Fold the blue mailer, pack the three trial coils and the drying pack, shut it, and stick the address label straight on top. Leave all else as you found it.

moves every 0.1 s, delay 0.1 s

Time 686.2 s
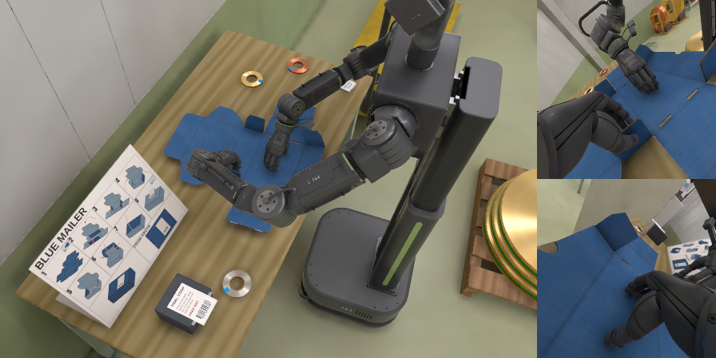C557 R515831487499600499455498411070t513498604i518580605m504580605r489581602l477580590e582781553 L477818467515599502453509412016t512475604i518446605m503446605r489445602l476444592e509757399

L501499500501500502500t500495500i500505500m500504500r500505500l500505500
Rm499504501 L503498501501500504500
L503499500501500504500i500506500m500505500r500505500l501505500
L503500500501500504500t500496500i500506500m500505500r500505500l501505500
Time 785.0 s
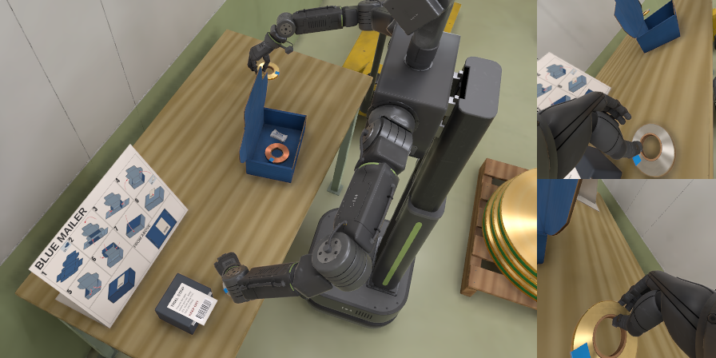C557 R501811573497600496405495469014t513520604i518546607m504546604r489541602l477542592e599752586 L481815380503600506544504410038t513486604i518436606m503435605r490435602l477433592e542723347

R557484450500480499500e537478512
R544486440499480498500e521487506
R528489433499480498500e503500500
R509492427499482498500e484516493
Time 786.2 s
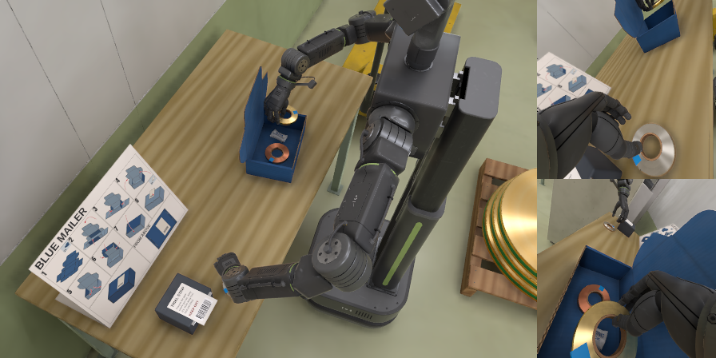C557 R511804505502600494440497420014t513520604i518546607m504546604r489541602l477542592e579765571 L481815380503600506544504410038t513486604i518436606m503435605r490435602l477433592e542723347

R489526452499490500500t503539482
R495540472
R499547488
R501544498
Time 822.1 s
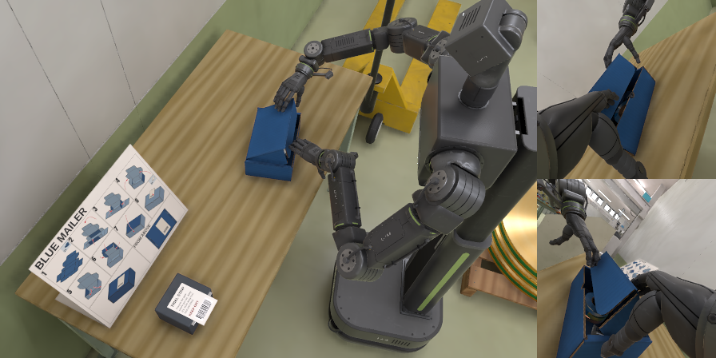C557 R523804524476585453445449434081t512488602i518592602m503591604r490592601l476589585e613753555 L538812473487598517557521420081t513531589i518390590m503390591r490389589l474396571e563781372

Ll500499498
R503501498501500500500i500495502 L501502499r498499499
R506505497502502499500 L503508499
R510508496504503498500 L504513498
R511509496504504497500i500495502 L506515498r498499498l500499499
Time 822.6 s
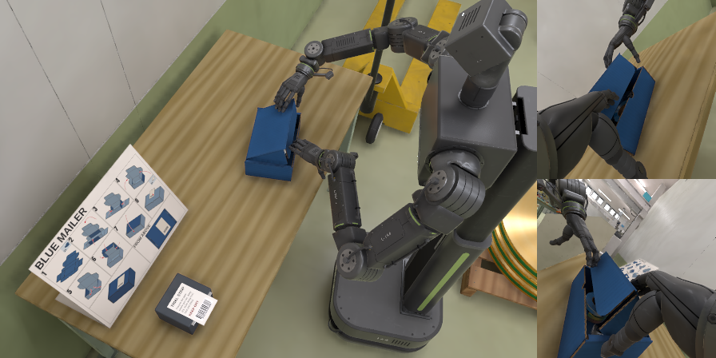C557 R524805524476586455444450434081t512488602i518591603m503591605r490592601l476589585e614752556 L538813473487598517557521420081t513531589i518390590m503390591r490390589l475396572e565782372

R510509497504504497500 L506514498
R508509497504504497500 L507514498r500500499l499498498
R507507498504503498500i501495502 L506511498r501500500l499498497
R505504498 L504507498r501500501
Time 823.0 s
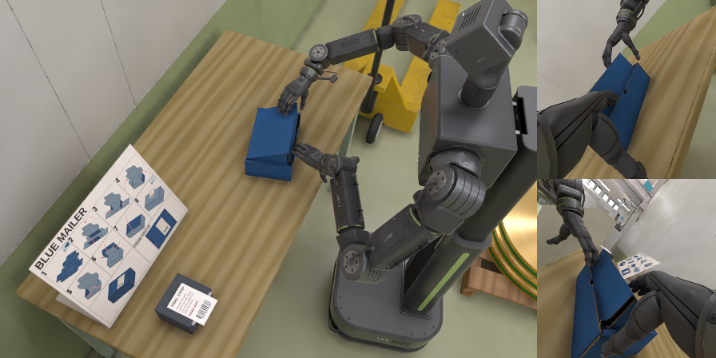C557 R527808523477589460439455435081t512488602i517592603m503591604r490592601l476589585e617751557 L540818473487598517557521420081t513531589i518390590m503390591r488389587l475396571e567783372

Ll499498497
hold
hold
R504504498502501498500i502495502 L507496491t500498502i500502502m500502502r500503502l500501502
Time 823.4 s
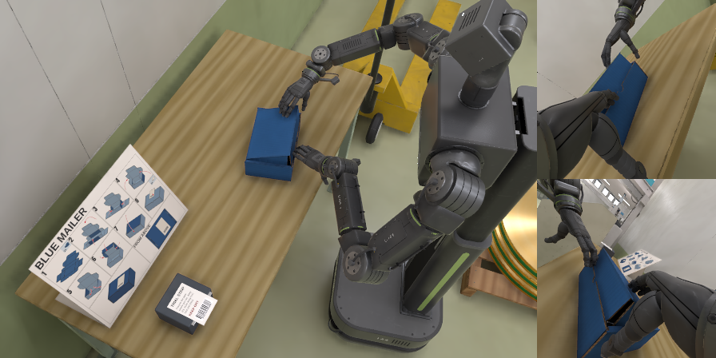C557 R528809523477589461438456435081t512488602i517591603m503591604r490592601l476589585e618751557 L541820473487598517557521420081t513531589i518390590m503390591r489389588l475396572e568783372

R508508497503503497500 L513493482t500493507i500508506m500508506r500508506l501507507
R513512496505505496500 L513490469502498501500t500489509i500512509m500512509r500512509l502511510
R516513495506505497500i501496501 L507489459503497502500t500490508i500512509m500512509r500512509l501510509
R516514495506505496500i501497501 L493490450504495505500i500511508m500512508r500512508l501510508
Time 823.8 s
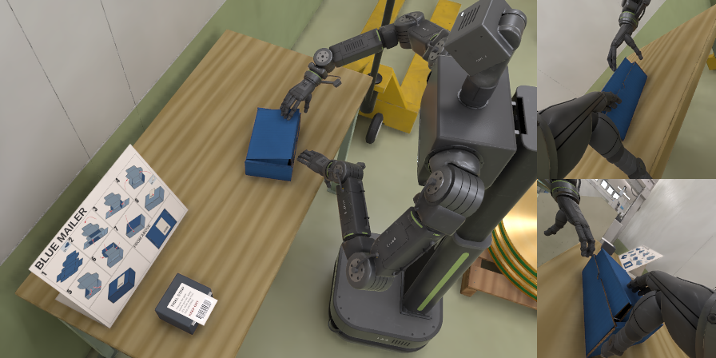C557 R530812523479591465434460436081t512488602i518590604m503592604r490592601l476589585e619750558 L544817467487598517558522421081t513523596i518399597m503399598r489398595l476405580e570783367

R513513496506505497500i501498500 L481493445505494506500t500496503i500512507m500513506r500512506l500510507e509481447
R510514497505505496500i501499500 L472494443506494508500t500496502i500515505m500513503r500513503l500510506
R506513497504504497500 L469494442507493508500t500494503i500514503m500512501r500512501l500509505
R503511498503503498500i500501500m500499500 L468494441507493508500t500492504i500509501m500512500r500511500l500509504
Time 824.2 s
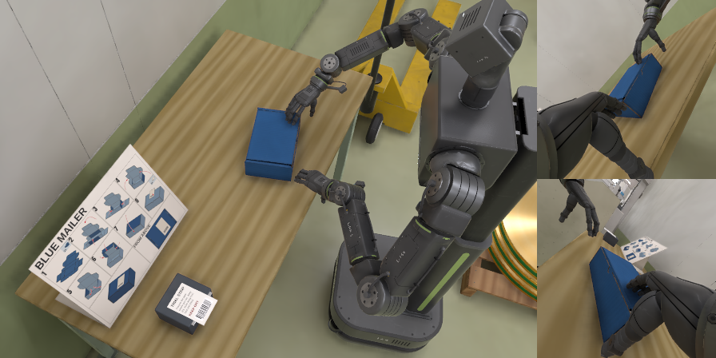C557 R534816522480594473429467438081t512488602i519589604m503593604r490592601l476589585e622748559 L538815448478595522561531427081t513516601i518415605m503414605r489414602l476416588e574778349

R502508499i499502499e496500500 L469494441507493508500t500488504i500510500m500512500r500513500l500509503
R502507499i499502499 L469495442506493508500t500487502i500511500m500512500r500513500l500511502
R501507499i499502499m500496501 L468495442506493508500t500488501i500511500m500512500r500513500l500512500
R500507499i499501500m501494502r500499500 L467495442506492508500t500490500i500511500m500512500r500512500l500511500
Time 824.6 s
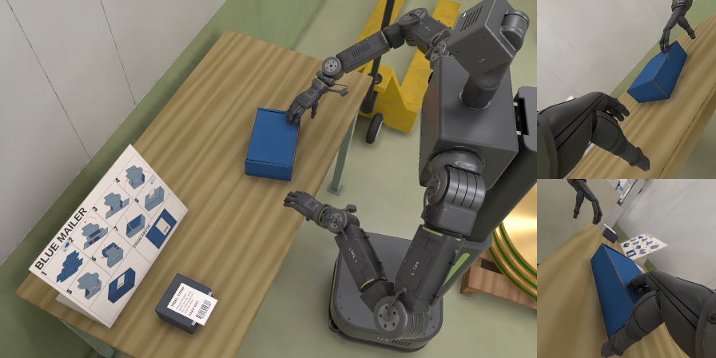C557 R535818522479594474428467439081t512488602i518592603m503596602r490594601l476589585e622748559 L525812426466590528563544436057t513501605i518430606m503431605r489432602l477432592e582767331

R500507499 L468494442507492509500t500491499i500511500m500512500r500511500l500510500
Rm501492503r500498500 L468495443507492509500t500490500i500505500m500505500r500505500l500505500
R500506499 L468495443507493509500t500489500i500506500m500504500r500504500l500503500
R500501499i499499500m500491504 L467495443506493508500t500488500m500502500
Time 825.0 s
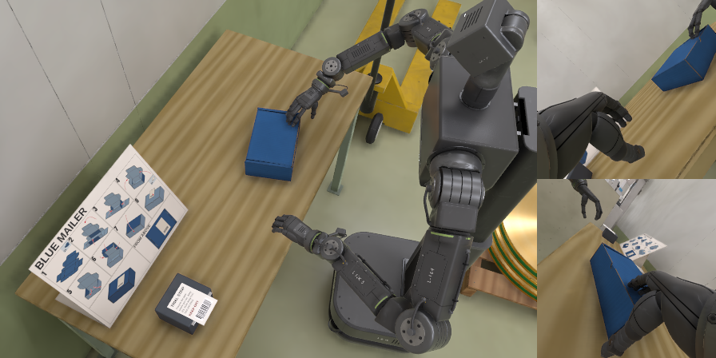C557 R535818522478594474428467439081t512488602i518593603m503596602r490593600l476589585e622748559 L514810407455583532563555445036t513489605i518440606m503441605r489441602l477441592e592763325

R500496499m500490504r499498501 L467496442506492508500t500492500i500502500m500501500
R500491499m501489504 L468496442506492508500t501491498i500507498m500504499
R501487499i500499501m501490503 L469496441507492508500t500498500i500501500m500501500
R501484500r500501500 L470494442507492508500t500495499i500502499
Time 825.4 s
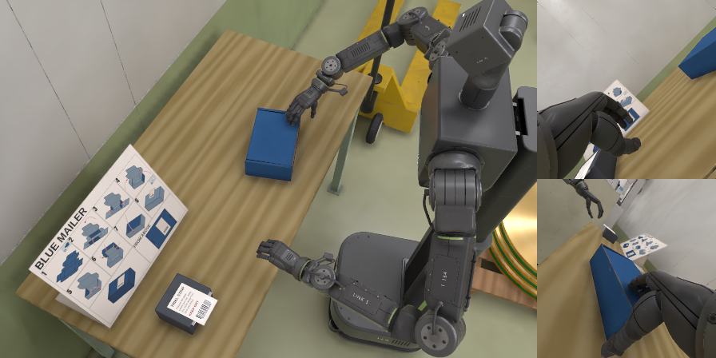C557 R535817522480595474428468439081t512488602i517592603m504590605r489591601l476589585e622747559 L504808390447577534562563454022t513479604i518445605m503444605r489443602l477441592e600766326

R502483500i501499500m500501499 L470494442507491509500t501485496i500506498m500503499e509524523
R501487500m500506498 L469494443507491509500t500499500i500499500m501500500e500523523
L469495443507492508500m500499500e492521522
L470495446506493507500e484515517
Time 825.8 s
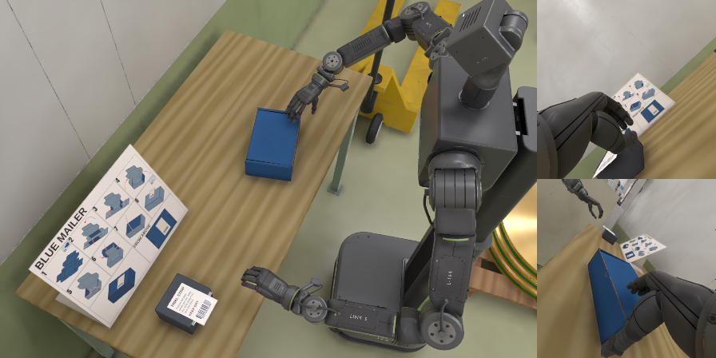C557 R535812522481595475428469438081t512488602i518588605m504590605r489592601l476589585e623743561 L492806367435568535559573466017t513475603i518446605m504445605r489443602l477441592e603775333

L472496450505494507500e479509513
L477497457503495505500i500499500e479504508
R501500500 L482498464502496503500e480500503
L487498470
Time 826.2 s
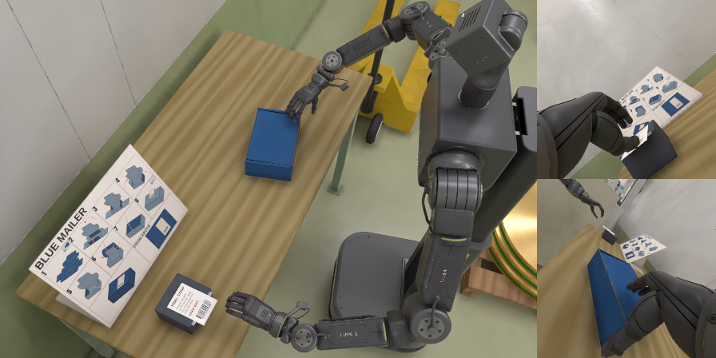C557 R535812522481595475428469438081t512488602i518588605m504591604r489592601l476589585e623743561 L483805352429562534556578473022t513478604i518444605m503444605r489443602l477441592e596777337

L489498474
L493499483
hold
hold
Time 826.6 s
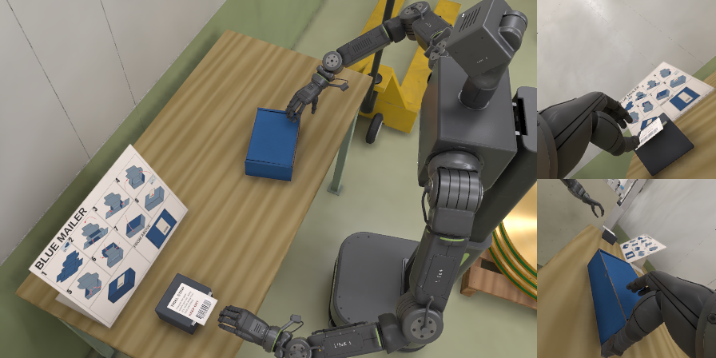C557 R535812522481595475428469438081t512488602i518588605m504591604r489592601l476589585e623743561 L480805345429562534556579474022t513478604i518444605m503444605r489443602l477441592e592775336

L501499500
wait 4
R501500501 L501499501
hold
hold
R501499500
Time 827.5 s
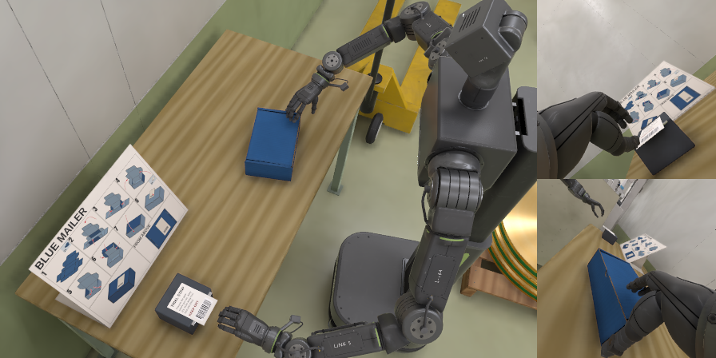C557 R535812522481595475428469438081t512488602i518588604m504591604r489592601l476589585e623743561 L480804345429562533556579473022t513478604i518444605m503444605r489443602l477441592e592775336

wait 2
R499490500501499500500 L496508502
R496481499502498499500 L492517504
R486477499505494497500 L487523506
R476481498509490495500 L486523507
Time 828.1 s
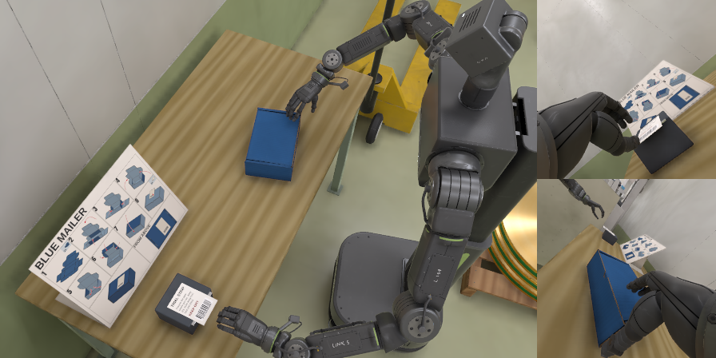C557 R534808522482595476428471437081t512488602i518589604m504591604r489592601l476589585e621741562 L478808346429562533556579474022t513478604i518444605m503444605r489443602l477441592e588777339

R467485498512486494500 L485518508
R464488499513485493500 L485513508500500500500
R464489498514484493500e449503487 L486506507
R464489498514484493500 L487502507
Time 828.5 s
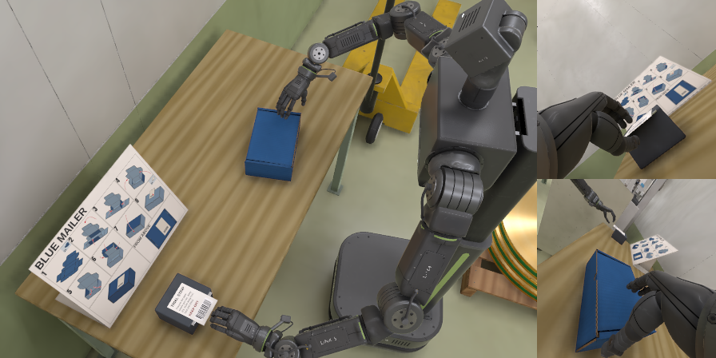C557 R523804522492599487438485423081t512488602i518589604m504591604r489592601l476589585e607743559 L473814348429562534556579474022t513478604i518444605m503444605r489443602l477441592e581778344

R464489497514484494500 L487500507
R464489497514485494500 L487499506
R464490497514485494500 L487499506
R466490497514485494500 L489499506
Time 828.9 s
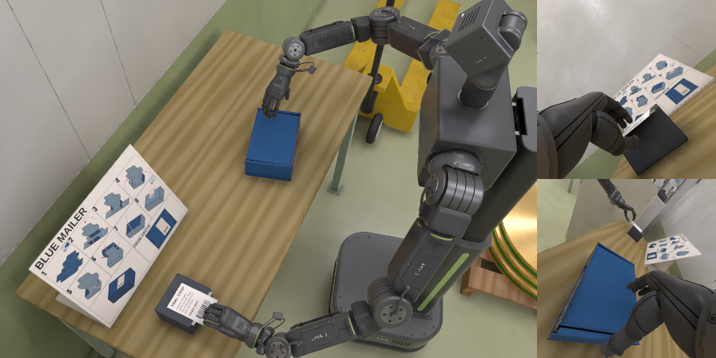C557 R513801522500600500451500413081t512488602i518589604m504591604r489592601l476589585e594743554 L468815350429562534556579474022t513478604i518444605m503444605r489443602l477441592e577777346

R477492498510489495500 L492498504
hold
R498497500
hold
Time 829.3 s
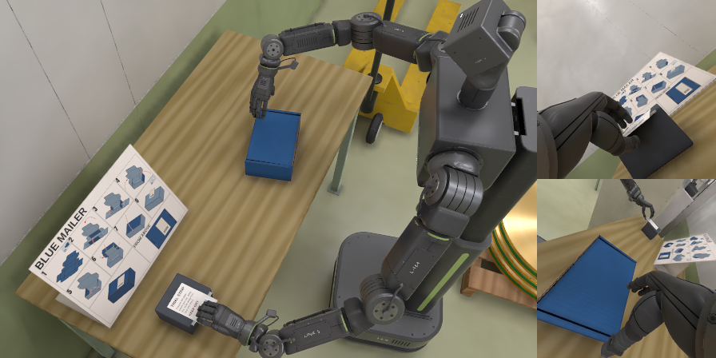C557 R503798521506599513464514408081t512488602i518589604m504591604r489592601l476590585e580741545 L465815352429562534556579474022t513478604i518444605m503444605r489443602l477441592e573777347

hold
hold
R501500500
Lt500496500i500504500m500505500r500505500l500505500
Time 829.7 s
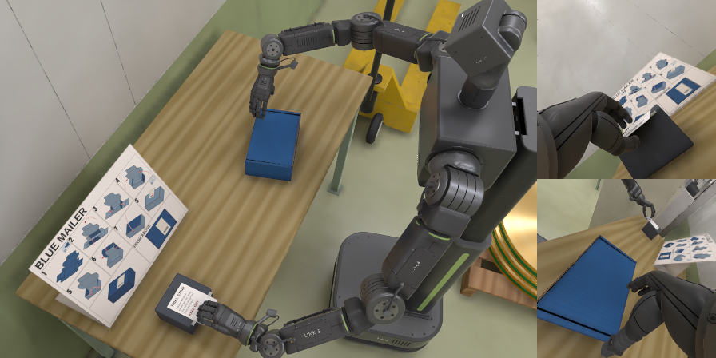C557 R503798521505599513464514408081t512488602i518590604m504591604r489592601l476589585e580741545 L465814352429562533556579474022t513478604i518444605m503444605r489443602l477441592e573776347

hold
L502499501i500504500m500505500r500505500l500506500
Lt500497500i500504500m500505500r500505500l500506500
Lt500497500i500504500m500505500r500505500l500506500
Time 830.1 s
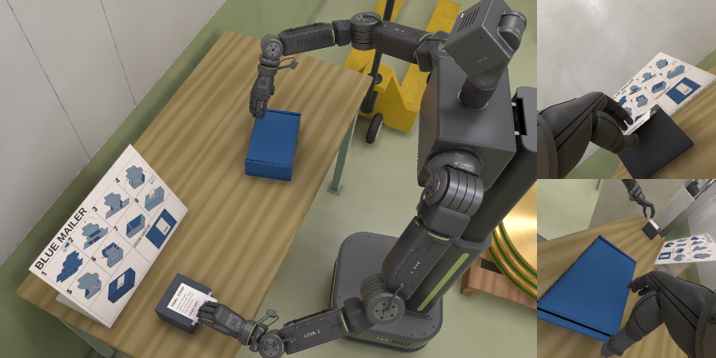C557 R503798521505599513464514408081t512488602i518590604m504591604r489592601l476589585e580741545 L465814352429562534556579474014t513474604i518447605m503448605r489448602l477446592e573777347

Li500504500m500505500r500505500l500506500
L501499500t499497500i500504500m500505500r500505500l500506500
Lt499497500i500504500m500505500r500505500
Lt500496500i500505500m500501500r500504500
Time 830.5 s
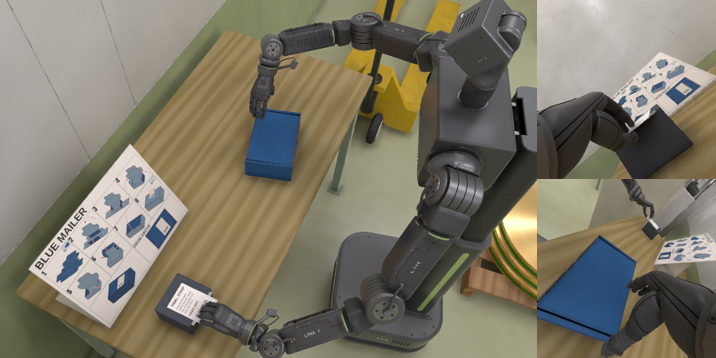C557 R503798521505599513464514408081t512488602i518590604m504591604r489592601l476589585e580741545 L465814352429562534556579474006t513472604i518453605m503454606r489454602l477454592e573777347

Lt500497500i500505500
Lt500496499i500501500m501503499r500504500l500503500
Lt501492497i500503498m501505498
Lt500491497r501502499
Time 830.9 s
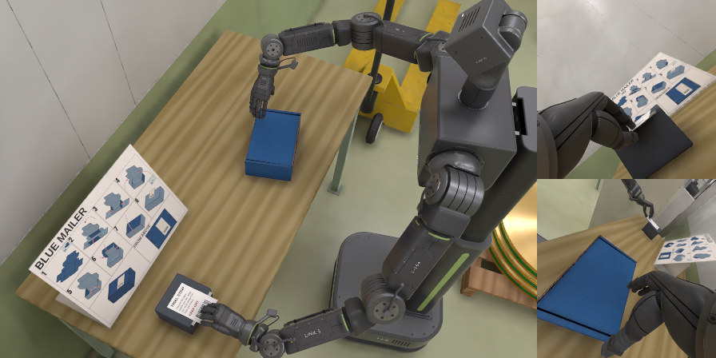C557 R503798521505599513464514408081t512488602i518590604m504591604r489592601l476590585e580741545 L465814352429562534556579474004t513472605i518456606m503455606r489458603l477457592e573777347

Lt500490497i500503498m500505498r501502499l500503500
hold
Lt501490497i499503499m500506498
Lt501490497i499504499
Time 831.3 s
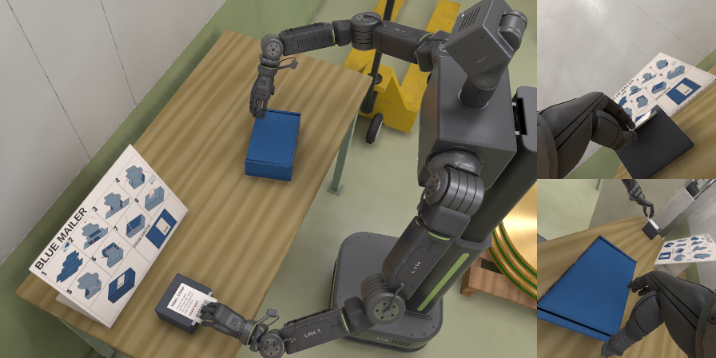C557 R503798521505599513464514408081t512488602i518590604m504591604r489592601l476589585e580741545 L465814352429561533555579473001t513470604i518457604m503455606r489458603l476460592e573777347

Lt501488496m500507497
L500498500
L500493500t502487496i500505498r501503499
L500487500t502486495i500506497m501508496
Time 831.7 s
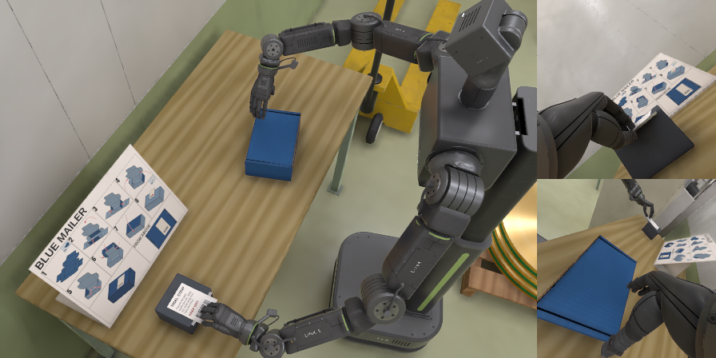C557 R503798521505599513464514408081t512488602i518590604m504591604r489592601l476590585e580741545 L465814352428561533555579473000t513468604i517457605m503456606r489458603l477461592e574776347

L500482500
L501477500
L504471499
L506466498500500499500
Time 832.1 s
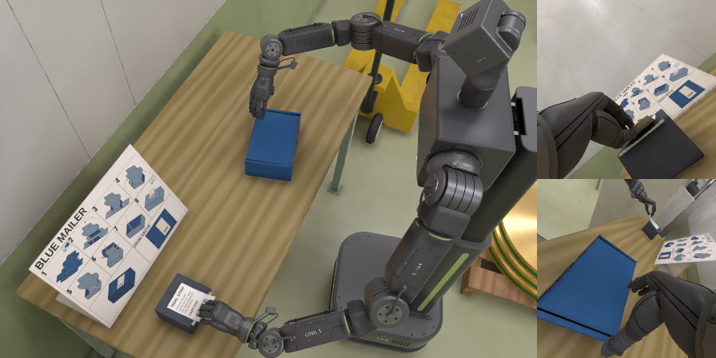C557 R503798521505599513464514408081t512488602i518590604m504591604r489592601l476590585e580741545 L465808352429562533556578473000t513466603i518457604m503458605r490461602l477461592e577775343

L506461497499500498500
L506456498498500496500t500489496i499507497m501504498
L507453501498500495500
L510458514498500496500
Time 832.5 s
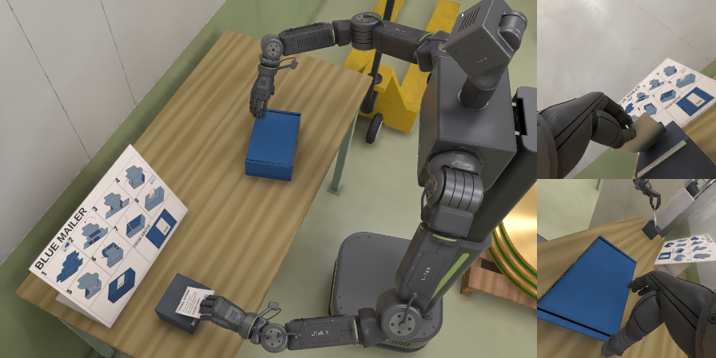C557 R503798521505599513464514408081t512488602i518590604m504591604r489592601l476589585e580741545 L466795351431565532559576472000t513466603i518457604m504458605r490461602l477461592e582768332

L514468532499499497500
L517480549499498498500
L519490560500497499500
L520496565500497499500
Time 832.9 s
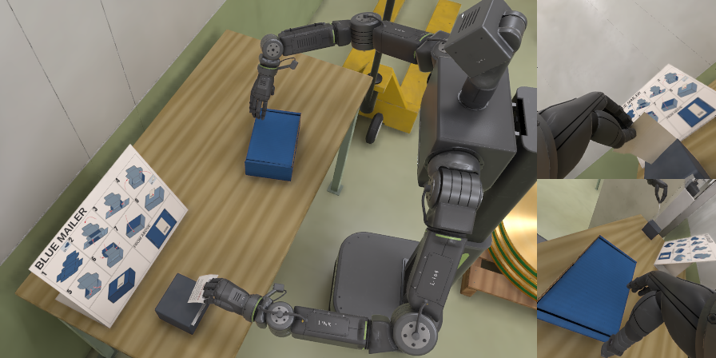C557 R503798521505599513464514408081t512488602i518590604m504591604r489592601l476589585e580741545 L471785362433568530562573472000t513466603i518457604m504458605r490461602l477461592e585760324

L520499566500497500500e492498501
L520499566500497500500e486500505
L520500565500497500500e484506511
L520499565500497499500
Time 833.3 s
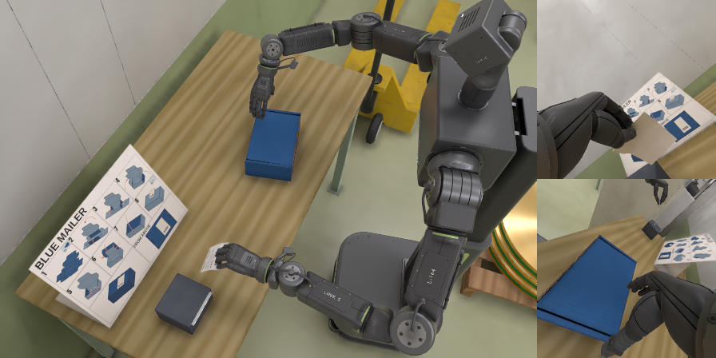C557 R503798521505599513464514408081t512488602i518590604m504591604r489592601l476589585e580741545 L477785384432568527564573475000t513466603i518457604m504458605r490461602l477461592e582760326

L520500566500497499500
L520499566500497499500
L520500566500497500500
L519499565500497500500e485531543
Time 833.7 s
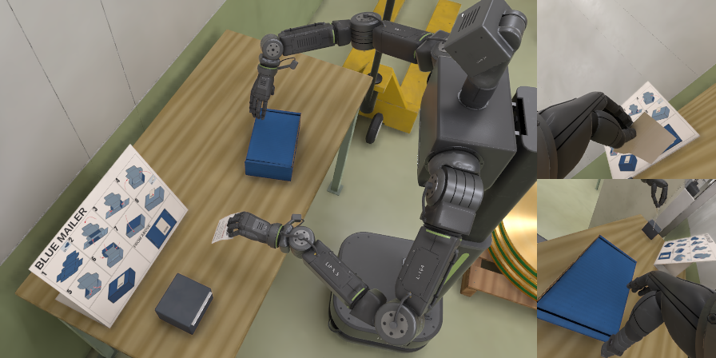C557 R503798521505599513464514408081t512488602i518590604m504591604r489592601l476590585e580741545 L483785407432569524565572478000t513466603i518457604m504458605r490461602l477461592e577769335

L519499565500497500500e486531548
L519499566500497499500e487529552
L520500566500497499500e491528557
L520499566500497499500e493525560
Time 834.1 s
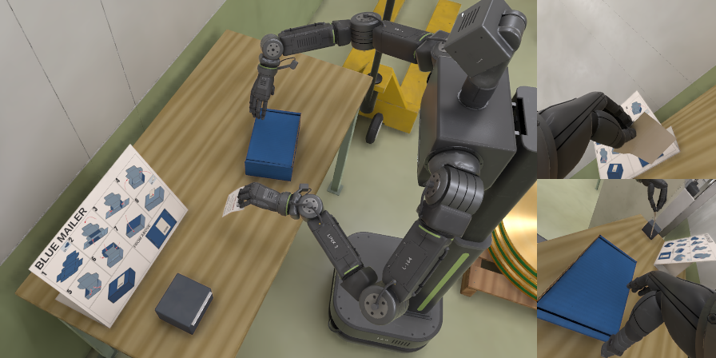C557 R503798521505599513464514408081t512488602i518590604m504591604r489592601l476590585e580741545 L489785429431570521567572480000t513466603i518457604m504458605r490461602l477461592e573779352

L520499565500497500500e495522563
L520499565500497500500e497518564
L520500565500496500500t499490496i499508497e499514565
L519499565500496499500
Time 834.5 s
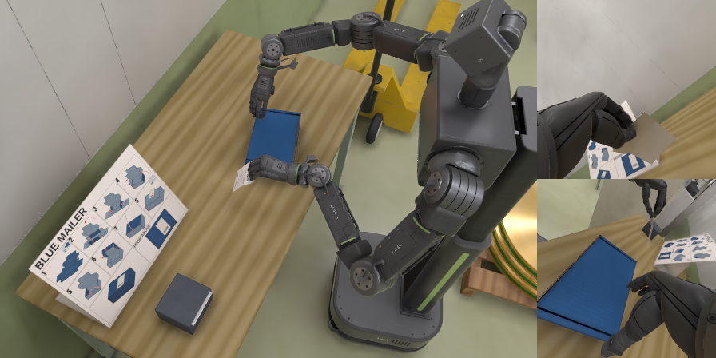C557 R503798521505599513464514408081t512488602i518590604m504591604r489592601l476590585e580741545 L495785452431570518568572483000t513466603i518457604m504458605r490461602l477461592e572786374

L519499565500497499500
L518499561500498500500
L516499554500498500500e500494552
L512499546e492489541
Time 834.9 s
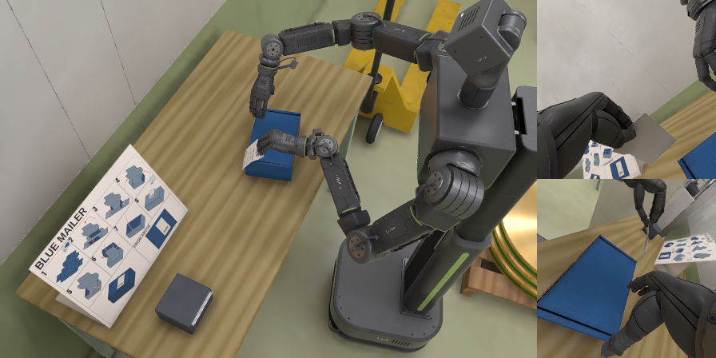C557 R503798522505599513464514408081t512488602i518590604m504591604r489592601l476590585e580741545 L501785471431570515569571485000t513466603i517457604m504458605r490461602l477461592e573787391

L509499539e485486532
L506499528e485487522
L504499515
hold
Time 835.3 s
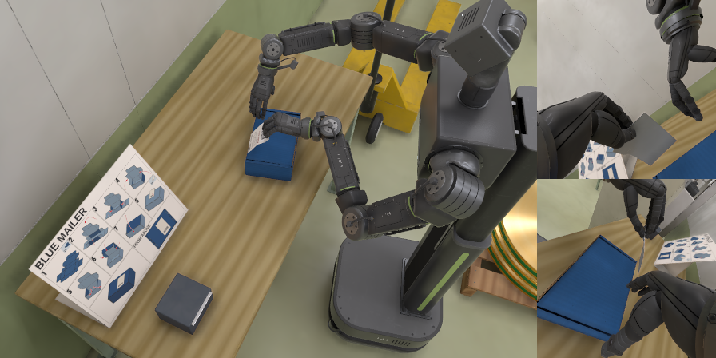C557 R503798522505599513464514408081t512488602i518590604m504591604r489592601l476590585e580741545 L504785486430570514569571486000t513466603i517457604m504458605r490461602l477461592e569784403

hold
hold
hold
hold
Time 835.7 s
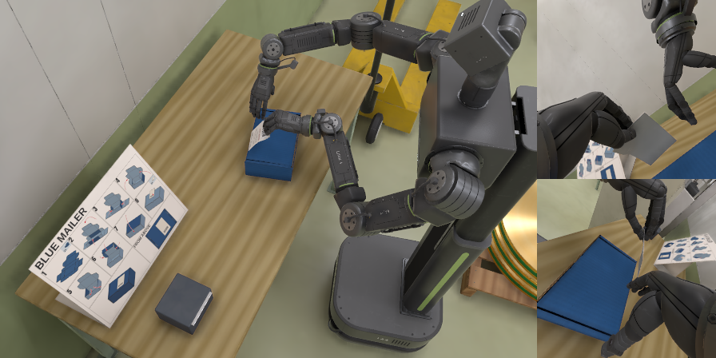C557 R503798522505599513464514408081t512488602i518590604m504591604r489592601l476590585e580741545 L504785488431571514569571486000t513466603i517457604m504458605r490461602l477461592e569783404

hold
L500499498
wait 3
B500499500
B499492502
